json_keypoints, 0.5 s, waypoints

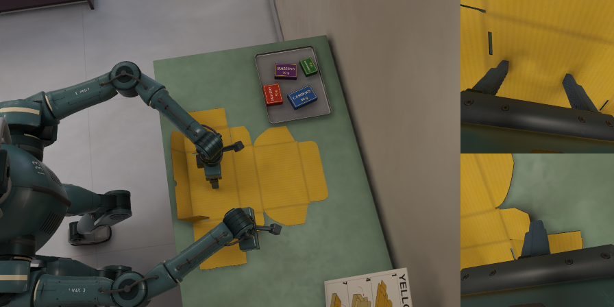R 668 -104 847, 23 6 -97, 6 -100 -5, 0. L 563 111 815, 1 0 -100, 3 -100 0, 90. Base. Camera 603 -390 2215, 1 37 -93, 100 -7 -2
{"right": {"points": [640.9, -110.8, 963.5, 667.3, -93.6, 847.3, 668.5, -113.5, 846.4]}, "left": {"points": [561.6, 111.3, 934.8, 565.0, 56.3, 814.8, 561.2, 166.4, 814.8]}, "base": [0.0, 0.0, 0.000]}

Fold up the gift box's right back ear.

{"right": {"points": [649.5, -87.7, 982.1, 665.8, -32.0, 876.6, 668.3, -50.9, 869.0]}, "left": {"points": [562.1, 111.2, 921.0, 564.8, 55.9, 801.0, 561.4, 166.3, 801.0]}, "base": [0.0, 0.1, 0.000]}
